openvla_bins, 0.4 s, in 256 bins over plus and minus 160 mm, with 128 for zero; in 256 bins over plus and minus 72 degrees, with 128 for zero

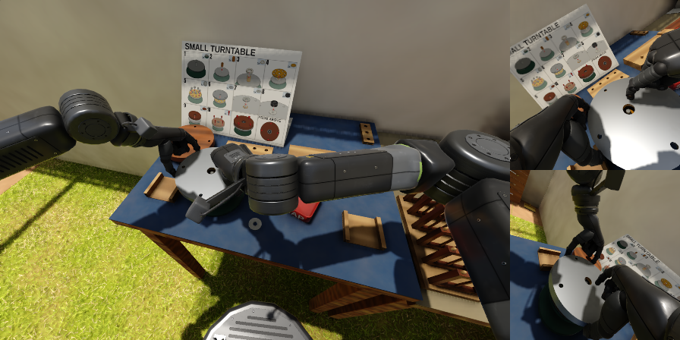R -72 19 454, -15 42 90, -51 -81 29, 51, tips 6 1 123, 15 89 124, 6 43 74, -10 41 66, -21 39 59. L -182 -17 503, 20 72 67, -42 68 -60, 50, tips 5 -8 124, 11 -100 123, 6 -44 64, -10 -41 58, -21 -41 52. Base. Head 6 40. Camera 465, -1 -65 -76

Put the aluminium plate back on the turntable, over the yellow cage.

129 131 133 128 128 128 95 128 128 128 128 128 128 128 128 128 128 128 128 128 128 128 127 131 133 128 128 128 92 128 128 128 128 128 128 128 128 128 128 128 128 128 128 128 128 128 128 128 128
